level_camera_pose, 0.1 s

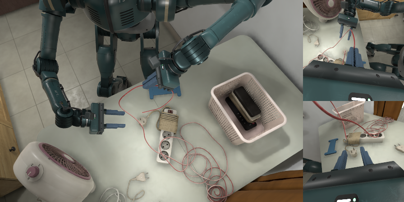R -127 789 263, 92 38 9, 9 1 -100, 40. L -22 617 327, -64 77 -7, -12 0 99, 2. Camera 911, -1 92 40, 100 1 0
R468697316592538509509501400040 L494654332436577493488500599002

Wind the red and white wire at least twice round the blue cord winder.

R470698317593536509509501400040 L494654332436577493488500599000
